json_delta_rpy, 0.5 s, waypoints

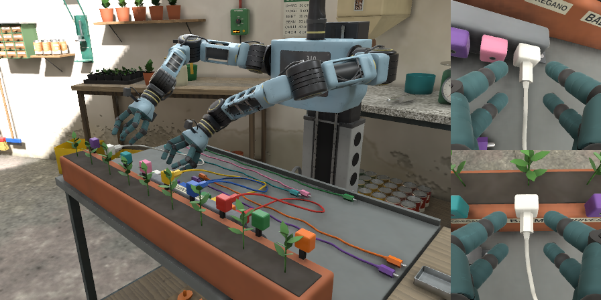R 644 -297 151, 74 1 -67, 1 -100 0, 34, tips 19 -25 131, 19 25 131, -19 27 131, -19 -27 131. L 561 -164 70, 76 -21 -61, 1 -94 34, 34, tips 19 26 131, 19 -25 131, -19 -27 131, -19 26 131. Base. Camera 1146 689 478, -65 -68 -34, -72 70 -3

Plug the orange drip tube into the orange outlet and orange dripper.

{"right": {"position": {"x": -44.9, "y": 10.6, "z": 20.1}, "rotation": {"roll": -0.4, "pitch": -0.4, "yaw": -13.5}, "grip": 0.32, "thumb": {"thumb_x": 0.0, "thumb_y": -0.5, "thumb_z": 0.0}, "index": {"index_x": 0.0, "index_y": 1.8, "index_z": 0.1}, "middle": {"middle_x": 0.0, "middle_y": 0.0, "middle_z": -0.3}, "ring": {"ring_x": 0.0, "ring_y": 0.6, "ring_z": 0.0}}, "left": {"position": {"x": -48.2, "y": 25.4, "z": 72.0}, "rotation": {"roll": 2.4, "pitch": 2.1, "yaw": 12.2}, "grip": 0.33, "thumb": {"thumb_x": 0.0, "thumb_y": 0.8, "thumb_z": 0.4}, "index": {"index_x": 0.0, "index_y": -1.9, "index_z": 0.1}, "middle": {"middle_x": 0.0, "middle_y": 0.0, "middle_z": -0.1}, "ring": {"ring_x": 0.0, "ring_y": 0.2, "ring_z": -0.1}}, "base": {"forward": 0.2, "left": 0.0, "turn_left": 0.0}}
